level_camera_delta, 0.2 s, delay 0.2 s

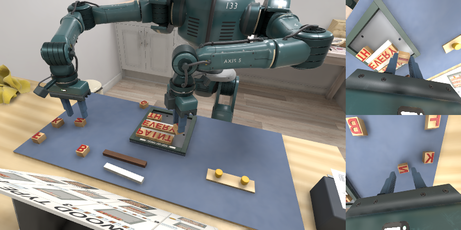R -311 406 509, -1 100 1, -99 -1 14, 42. L 37 380 438, 0 100 0, 37 0 -93, 29. Base. Camera 1248, 3 61 79, 100 -5 0

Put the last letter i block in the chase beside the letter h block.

R500500500 L457513584500569500494 B500500500
